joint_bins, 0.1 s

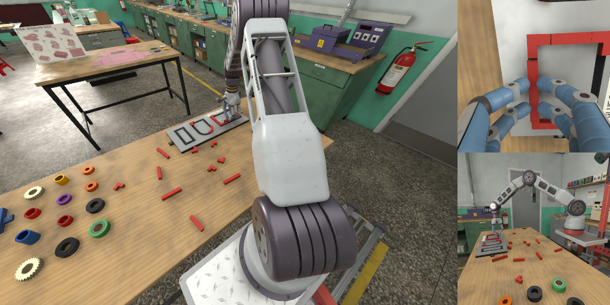R joints 28 53 77 1 51 -29, 873 -313 48, 0 2 -100, 100 0 0, 8, tips 18 -12 146, 18 12 147, -18 12 146, -18 -12 146. Torso joints 424. Base. Head -36 47. Camera 270 143 574, 55 -40 -74, -59 -81 0

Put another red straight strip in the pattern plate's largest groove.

128 129 128 128 127 128 0 128 128 128 128 128 128 128 128 128 128 128 128 128 128 128 128 128 128
